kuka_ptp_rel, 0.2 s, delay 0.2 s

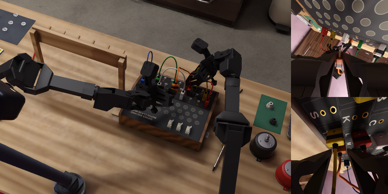R joints 21 58 34 39 90 -61, 554 -138 65, -26 58 -77, -94 4 34, 32. L joints 68 49 51 -62 44 106, 430 -129 137, 81 -38 -45, 18 88 -44, 11. Camera -344 -409 1271, 51 25 -82, 50 -87 4

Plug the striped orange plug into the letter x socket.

R: PTP_REL {A1 -0.13, A2 -0.58, A3 -0.88, A4 0.25, A5 -0.22, A6 0.64}
R: GRIP(35.2)
L: GRIP(6.7)
